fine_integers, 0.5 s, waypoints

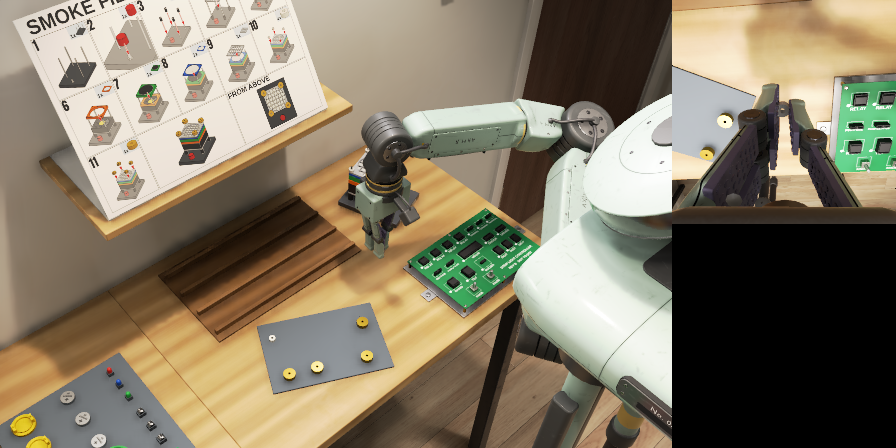R 581 55 117, 0 1 -100, -3 -100 -1, 7. Base. Camera -129 732 1164, 54 -44 -71, -62 -78 1
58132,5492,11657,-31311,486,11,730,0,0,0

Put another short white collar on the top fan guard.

69528,-10285,15343,-30537,7282,-62,490,3,-1,0
